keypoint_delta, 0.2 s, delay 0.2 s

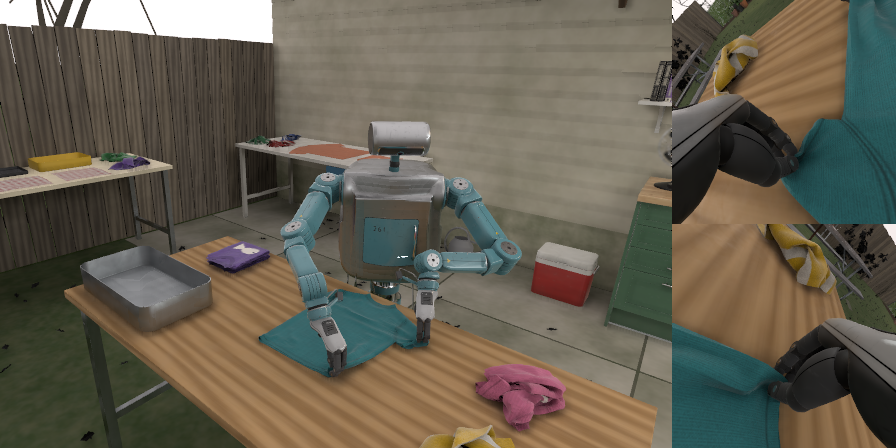R 11 751 947, 0 100 0, 47 0 -88, 1, tips 15 41 123, 22 56 125, 4 56 124. L 267 748 1094, 0 100 0, 9 0 100, 0, tips 15 -43 122, 21 -57 125, 4 -54 124. Base. Camera 1576, 1 34 94, 100 -2 0

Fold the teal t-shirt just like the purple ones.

R497494502506499493502499501t501508497i499495498m500498499 L490468508499501499501501499t501494498i500506498m500501499 B500500500
